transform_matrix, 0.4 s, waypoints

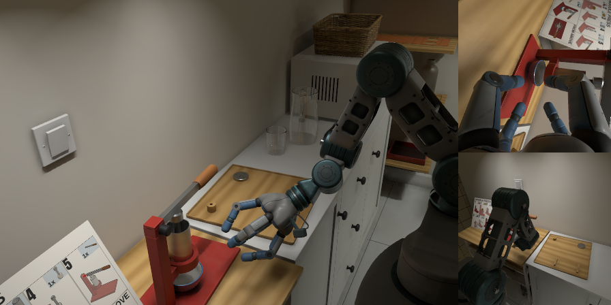R 470 79 107, 55 67 -51, 77 -17 61, 60, tips 0 -40 157, 39 0 158, 0 39 158, -39 0 157. Camera 20 692 740, 53 -71 -46, -81 -58 -4
matrix: -0.322 0.773 0.547 0.470 0.727 -0.168 0.666 0.079 0.606 0.612 -0.507 0.107; gripper: 0.060; thumb: 0.000 -0.040 0.157; index: 0.039 0.000 0.158; middle: 0.000 0.039 0.158; ring: -0.039 0.000 0.157

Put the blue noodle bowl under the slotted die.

matrix: -0.233 0.866 0.442 0.450 0.838 -0.052 0.543 0.052 0.493 0.497 -0.714 0.156; gripper: 0.090; thumb: 0.000 -0.055 0.157; index: 0.055 0.000 0.158; middle: 0.000 0.054 0.158; ring: -0.054 0.000 0.157
